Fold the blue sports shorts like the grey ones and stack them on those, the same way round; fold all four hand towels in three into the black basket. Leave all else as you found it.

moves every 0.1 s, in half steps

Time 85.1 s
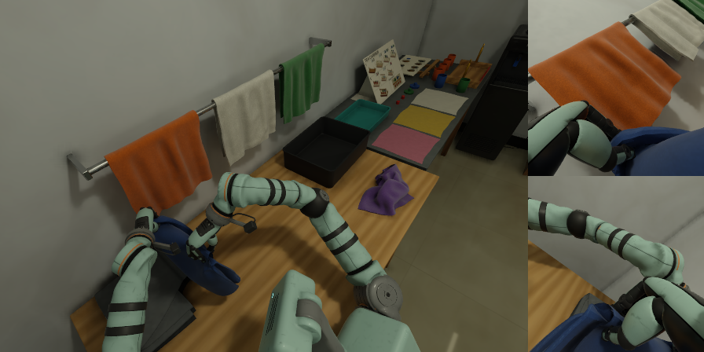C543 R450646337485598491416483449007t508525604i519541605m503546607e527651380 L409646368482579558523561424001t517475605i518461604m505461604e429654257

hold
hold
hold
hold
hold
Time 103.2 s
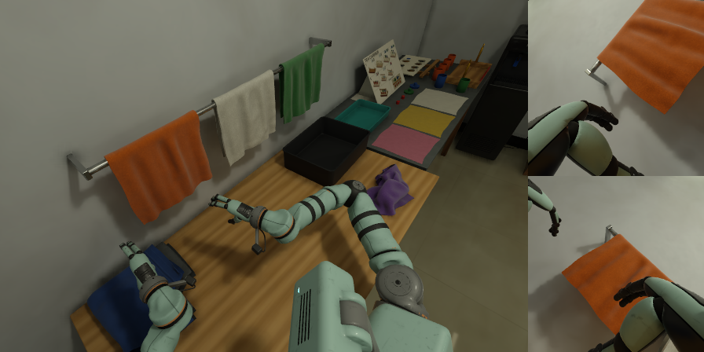C543 R456653379430557543447418522070t513498604i518581605m504581605e561661396 L402652343435550557533587462070t513502604i518419606m503419605e424675239

R518504558529504514500e542514505 L511504515505506530500
R518506560531504514500 L509506515504506532500
R514506559531504514500 L508506517504506532500
R512508559531504514500 L506508518505506530500
R508508556531504514500 L504508517505506530500
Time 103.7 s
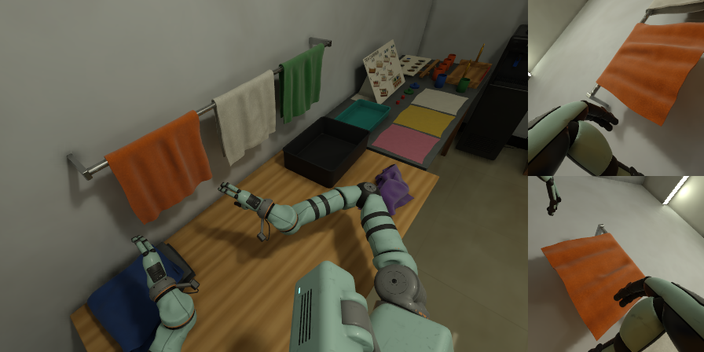C543 R460654395426535557458409501070t513498604i518581605m504581605e573666397 L404654347427529562507593464071t513502604i518419606m503419605e425680240

R505508551531504514500 L504506516505506530500
R501508544531506514500e496528501 L502506515504506532500
R497506536531504514500 L500506515504506532500e503512511
R493504529532500512500 L498506514503506530500
R491504520531498508500 L498502514500508531500
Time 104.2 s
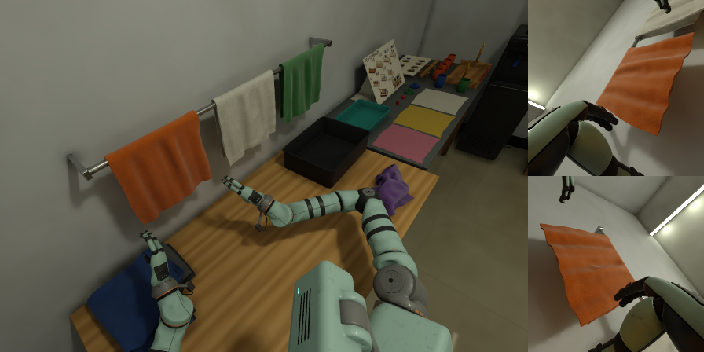C543 R459656409425504566470409471070t513498604i518581605m504581605e574673397 L404656353426503567475591468071t513502604i518419606m503419605e425684242

R488504515531494502500 L498502514494510530500
R486502513530490495500 L497502514491512529500
R488500514531488491500 L495502513490514530500
R488502514531488491500 L492500514490514530500
R488502514531488491500 L492500516490512530500
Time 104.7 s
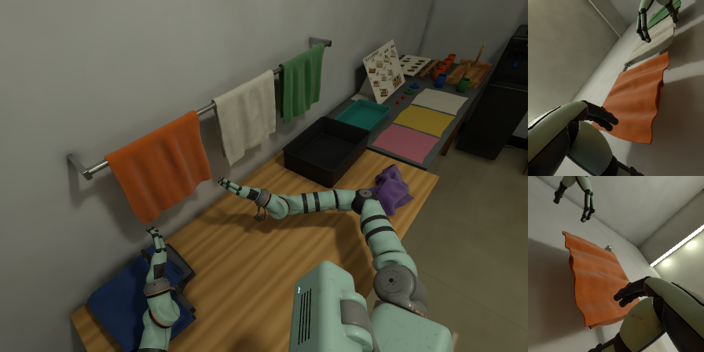C543 R455658414419488558471423444070t513498604i518581605m504581605e572674397 L402657358436488576446577466071t513502604i518419606m503419605e425681243

R488500514531488491500 L492502516488512530500
R491500512529488493500 L492500514489512528500
R492500508527488492500 L491498512491512527500
R495498505522490493500 L492498508492510523500
R498498501516494496500 L495498505492506514500
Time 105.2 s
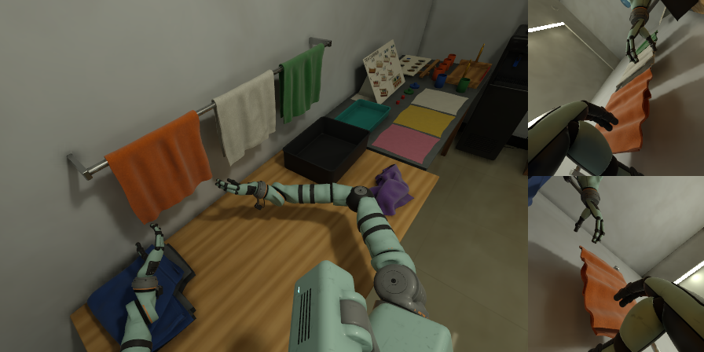C543 R452659417413481545473442423070t513498604i518581605m504581605e568670397 L399658363448480583425557467071t513502604i518419606m503419605e425672248

R500496500509496496500 L500498502496504507500
R500496498
hold
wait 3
R501496496
L499500496
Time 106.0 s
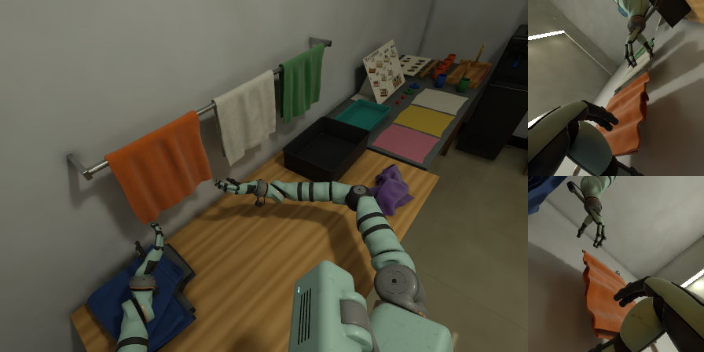C543 R452659418411481542474446420070t513498604i518581605m504581605e567669397 L399659364450480584423554467071t513502604i518419606m503419605e425671249

R499498496
hold
R501496496 L502498499
hold
Lt500499500i500498500m500498500
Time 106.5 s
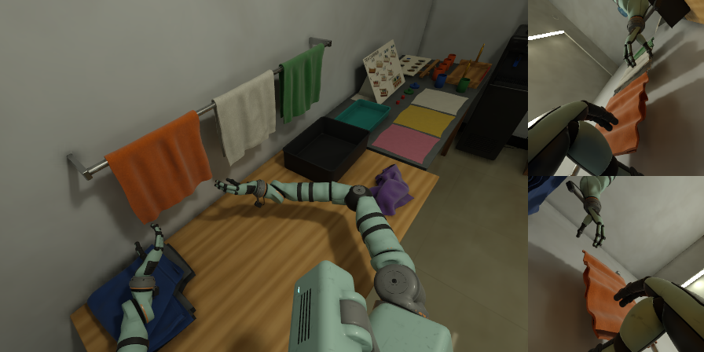C543 R451659417411481542474446420070t513498604i518581605m504581605e567669397 L399659364450480584423554467071t513502604i518419606m503419605e426671249

Lt502486500i500490497m500487498
Lt503473500i501485495m500484497
Lt503476500i501485494m500484496
Lt502482500i502485493m500488497
Li501489494m500492498
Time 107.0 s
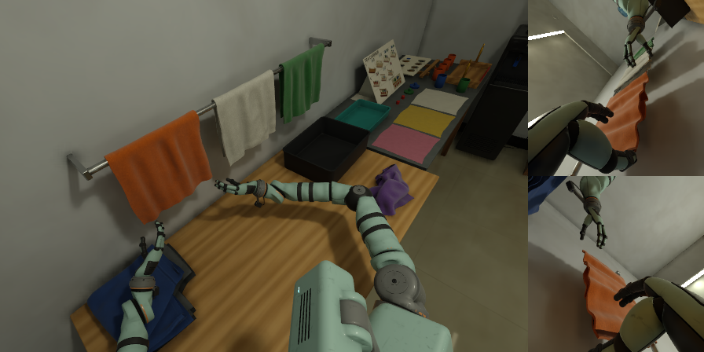C543 R451659417411481542474446420070t513498604i518581605m504581605e567669397 L399659364450480584423554467064t515479605i519404600m503402602e426671249

Li501492496m500494499
Lm500495499
Lt500499500m500495499
Lm500495499
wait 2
Rt502510501i500500501m500509500
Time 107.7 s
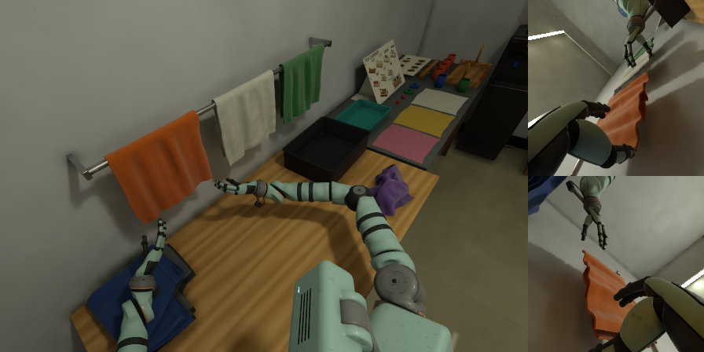C543 R451659417411481542474446420070t513498604i518581605m504581605e567669397 L399659364450480584423554467068t516472605i520393595m503390600e426671249

Rt503523500i501515495m500516497
Rt503524501i502515495m500516497
Rt502521500i502515494m500515496
Ri501513494m500510498
Ri501510495m500508498
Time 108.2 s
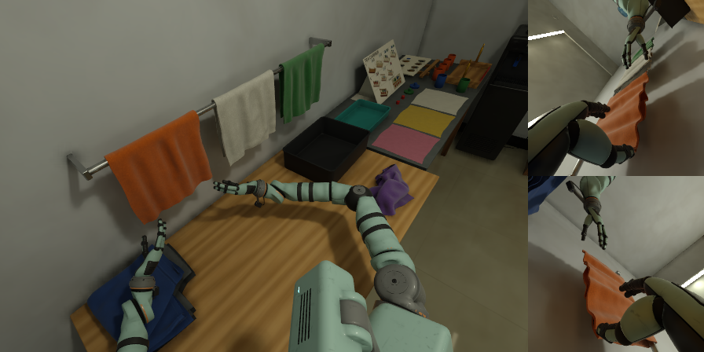C543 R451659417411481542474446420064t516526605i520602598m503603602e567669397 L399659364450480584423554467068t516472605i520393595m503390600e426671249

Ri500507496m500506498
Ri500503498m500506498
hold
hold
hold
R496496501 L498496501
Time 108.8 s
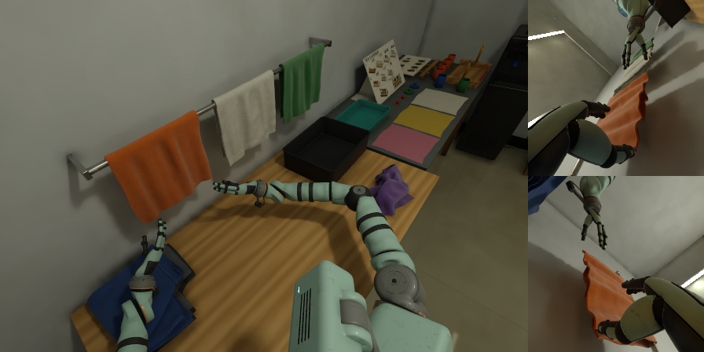C543 R451659418411481542474446420068t516528605i520606595m503610600e567669397 L399659364450480584423554467068t516472605i520393595m503390600e426671249

R490496508 L490496508
R484496514 L484496514
R479496517 L483494518
R477494517 L484492521
R480492515 L487492519
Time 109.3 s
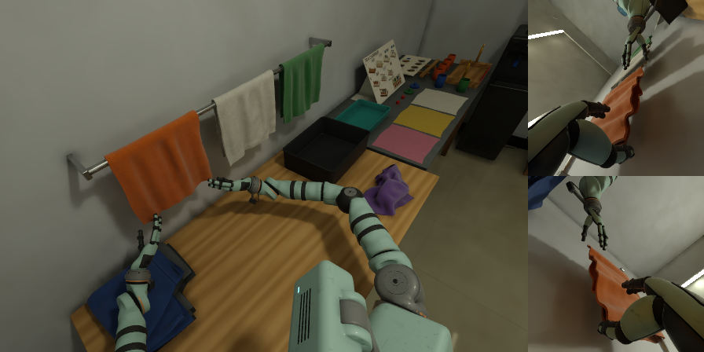C543 R445659422411480542474446420068t516528605i520606595m503610600e560669396 L394659369450480584422554467068t516472605i520393595m503390600e428670257

R484490513 L492492516
R488490507 L497490514
R492488498 L502488509
R494486492 L509486506
R491482485 L516482510
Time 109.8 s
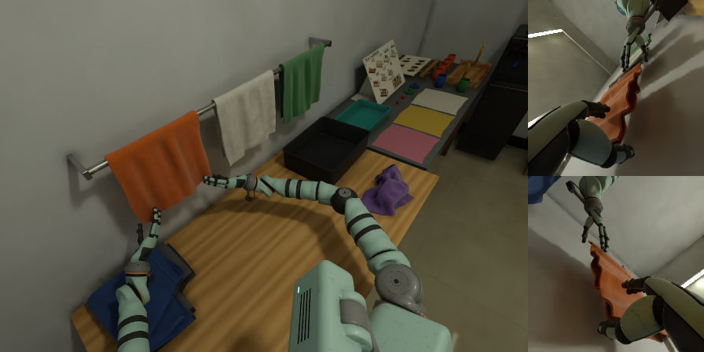C543 R442656423411480542474446420068t516528605i520606595m503610600e555669395 L393656374450480584422554467068t516472605i520393595m503390600e431669263

R488480481 L519478513
R487478480 L519478513
R487478480 L518478511
R489478479 L516480508
R493480480 L517482506
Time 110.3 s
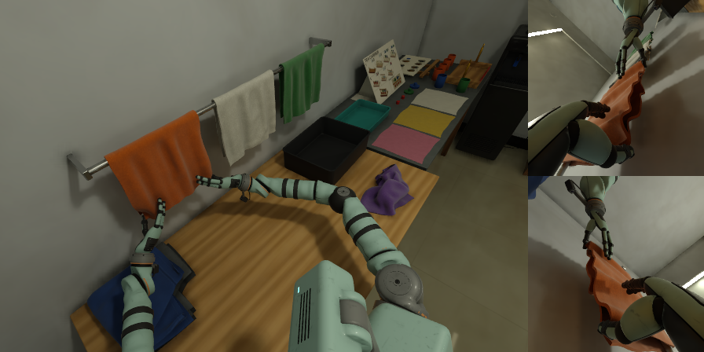C543 R438651419411481542474446420068t516528605i520606595m503610599e553667394 L397652378450480584423554467068t516472605i520393595m503390600e432667266

R496484484 L514484503
R497488489 L512488501
hold
hold
hold
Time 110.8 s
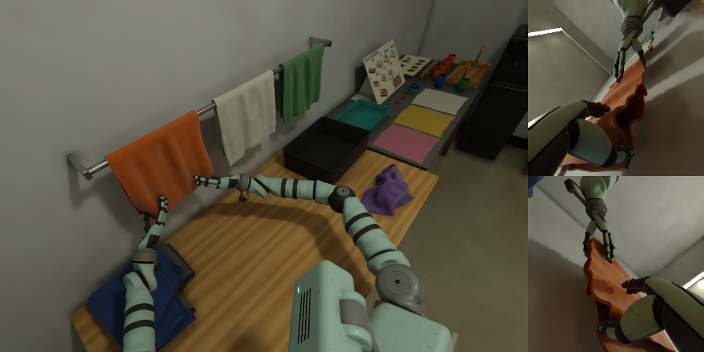C543 R437650417411481542474446420068t516528605i520606595m503610600e552666394 L399650379450480584423554467068t516472605i520393595m503390600e432666267

hold
hold
L504496493
hold
hold
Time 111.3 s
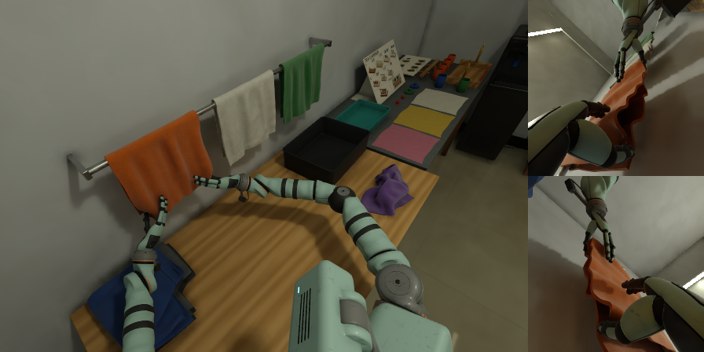C543 R437650417411481542474446420068t516528605i520606595m503610600e552666394 L399650379450480584423554467068t516472605i520393595m503390600e432666266

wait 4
Lt501492499i499509506m500512505
Li498514508m500516507
Li499515508m500516506
Li501515506m499517504
Li503516505m499517503
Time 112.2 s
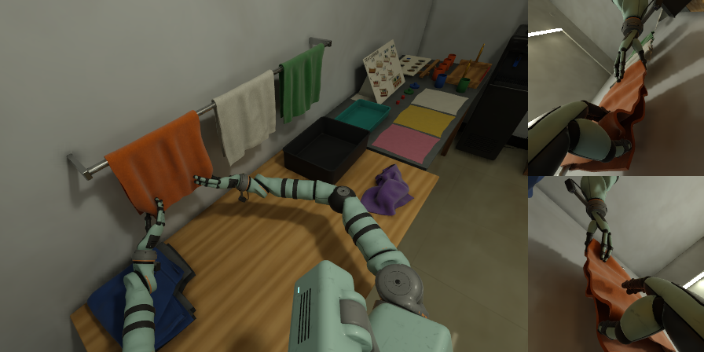C543 R437650417411481542474446420068t516528605i520606595m503610600e552666394 L399650379450480584423554467040t517465604i519413605m503411607e432666266

Li502516504m500517502
Li500516502m500517500
Li499516501m501516499
Li499516500m501516498
Li499516499m501516497
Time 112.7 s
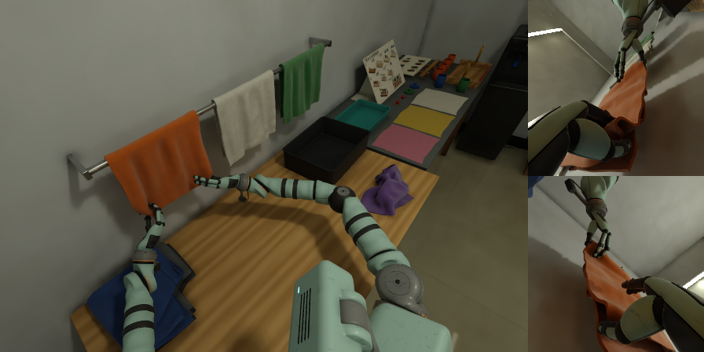C543 R437650417411481542474446420068t516528605i520606595m503610600e552666394 L399650379450480584423554467014t517464604i520438608m503437607e432666266

Li498516497m500515495
Li498516496m500515494
Li498515495m500514493
Li499513495m501513493
Lm501512491
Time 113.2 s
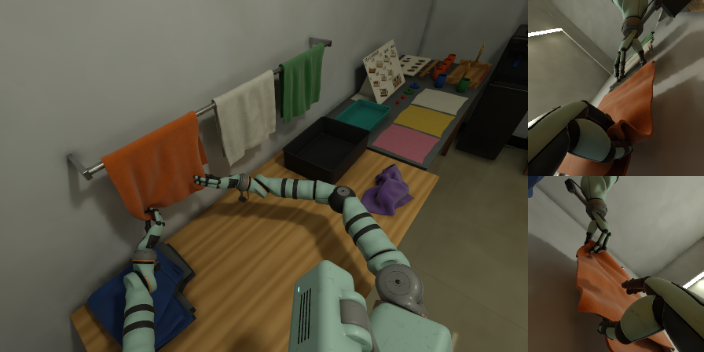C543 R437650417411481542474446420068t516528605i520606595m503610600e552666394 L399650379450480584423554467000t517468605i518455604m504457599e432666266

Rt501505500i499496503m500494503 Lm501512491
Rt501508498i498489506m500484506 Li499508496m500509492
Rt501507499i499485508m500484507 Lm500507493
Ri500485507m499484505 Li499507496
Ri502484505m499483503 Li499507496
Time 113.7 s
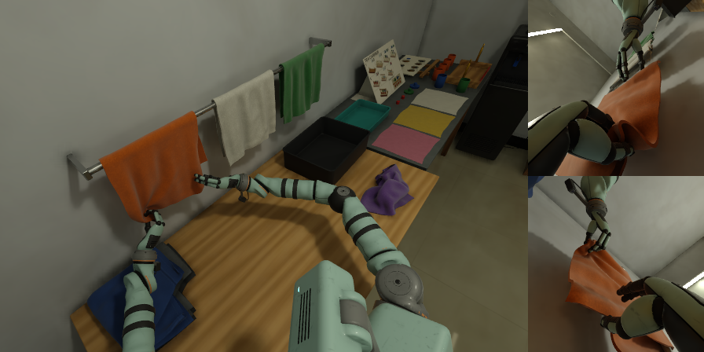C543 R437650417411481542474446420043t517535604i519590604m503591607e552666394 L399650379450480584423554467000t517471606i518458603m504464592e432666266

Ri503484504m499483502 Li499507496
Ri502484503m500483501 Li499507495
Ri500484501m500484499
Ri499484500m501484498 Li499508495
Ri498484499m501484497 Li499509494
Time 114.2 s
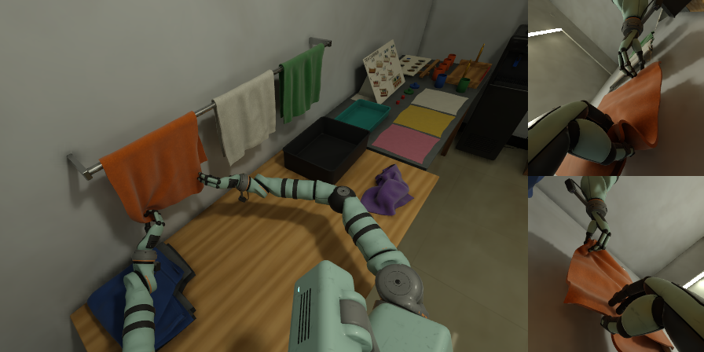C543 R437650417411481542474446420016t517535604i520564607m503564607e552666394 L399650379450480584423554467000t517471606i517458601m504465592e432666266

Ri498484498m501485496
Ri498485497m500485495
Ri498485496m500486494 Li502508494
Ri499485494m501487493
Ri499488494m501487492 Li502509494
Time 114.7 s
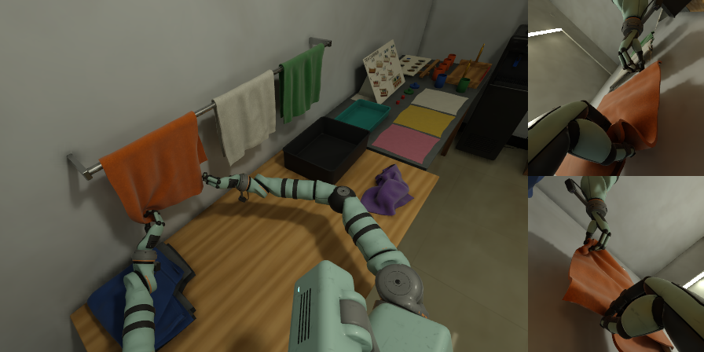C543 R437650417411481542474446420000t517534605i518543602m504542598e552666394 L399650379450480584423554467000t517472606i515460599m504466591e432666266

Ri499491495m501488491 Li502509494
Ri499492495m500492492
Ri499492495m500496494
Ri499493495
Rt500496500i500507504m500505507
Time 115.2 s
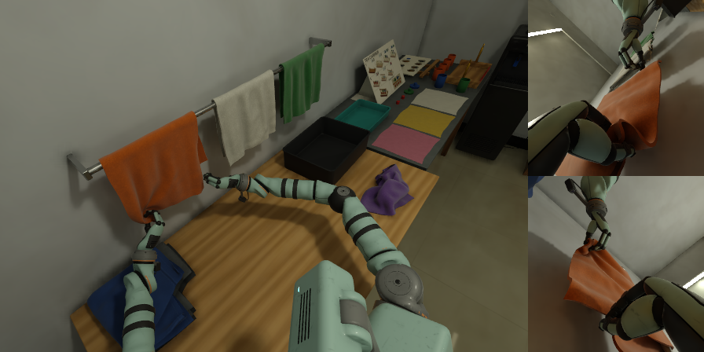C543 R437650417411481542474446420000t516531605i516539600m504532589e552666394 L399650379450480584423554467000t518472606i515460599m504466590e432666266

Ri501513504m500511509
Ri501515505m500512509
Ri500515504m500513508
Ri500516503m500514507
Ri501516502m500514506
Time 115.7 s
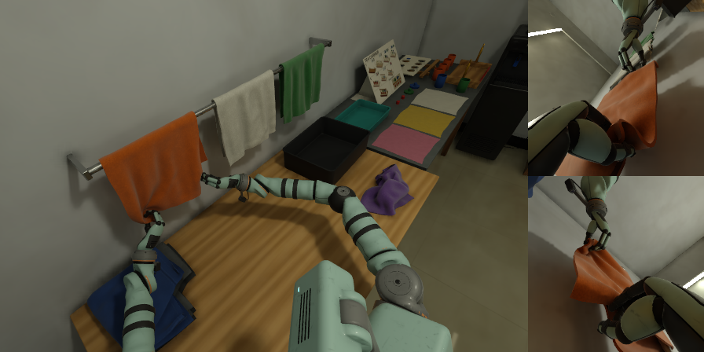C543 R437650417411481542474446420016t516528605i517562607m504551603e552666394 L399650379450480584423554467000t518472606i515460599m504466590e432666266

Ri501516500m500515505
Ri501516499m500515504
Ri501516498m499516503
Ri501516496m499516501 Li502509494
Ri501516495m500517500
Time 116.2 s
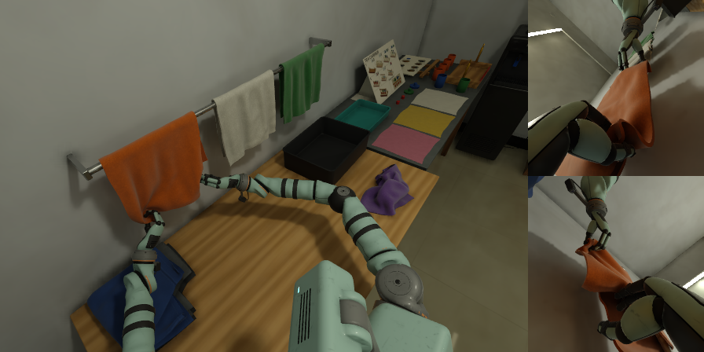C543 R437650417411481542474446420039t516528605i518585605m504573608e552666394 L399650379450480584423554467000t518472606i515460599m504466590e432666266

Ri501514494m500517499
Ri501511495m500517498
Rm500516496
Ri500504498m500514495
Rm500510496
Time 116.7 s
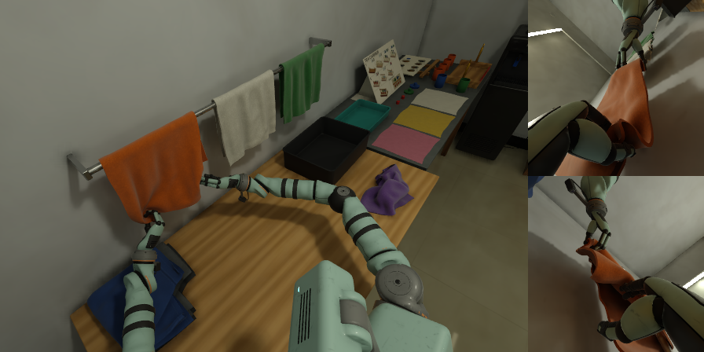C543 R437650417411481542474446420059t516528605i519600599m504599605e552666394 L399650379450480584423554467000t518472606i515460599m504466590e432666266

hold
Rm500502499
hold
hold
R504500499500500502500
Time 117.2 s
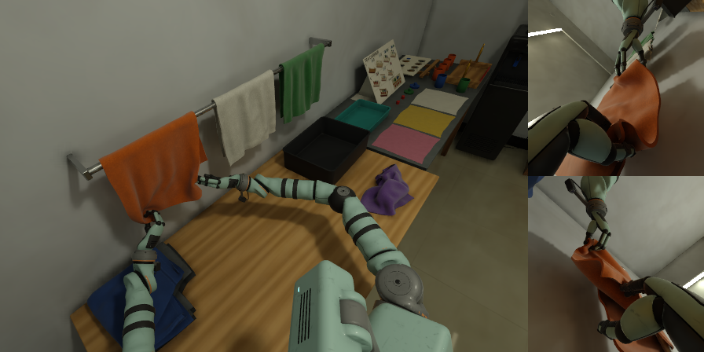C543 R437650418412480542474446420062t516528605i519601599m504604602e552666394 L399650379450480584423554467000t518472606i515460599m504466590e432666266

R508506500500502502500
R510512502498502501500
R511518505496502501500
R509524504495504503500
R506526501495504503500
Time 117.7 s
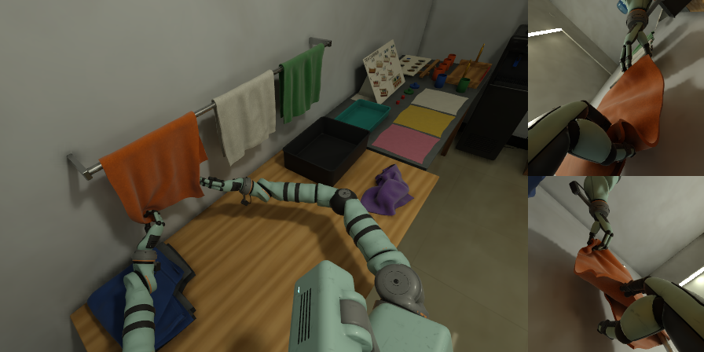C543 R439656419413480545473443423062t516528605i519601599m504604602e554670395 L399650379450480584423554467000t518472606i515460599m504466590e432666266

R500526498496502501500
R495528497
R486528497
R481528495
R480522491
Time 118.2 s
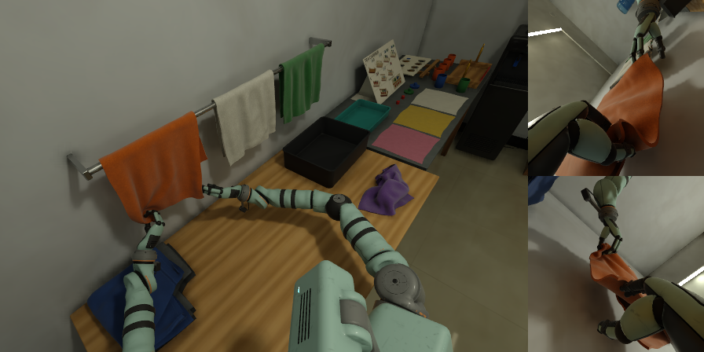C543 R436664419413481546473441424062t516528605i519601599m504604602e551675394 L399650379450480584423554467000t518472606i515460599m504466590e432666266

R480516489
R483504485
R487490480
R486480476
R486474476
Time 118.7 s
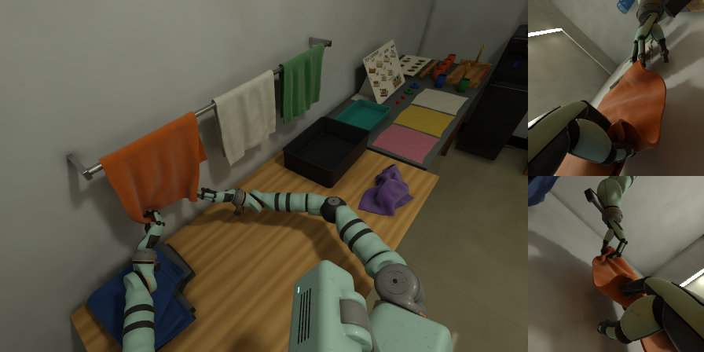C543 R431664415413481546473441424062t516528605i519601599m504604602e546676392 L399650379450480584423554467000t518472606i515460599m504466590e432666266

R487474478
R491476479
R494480482
R497484487
R500490492
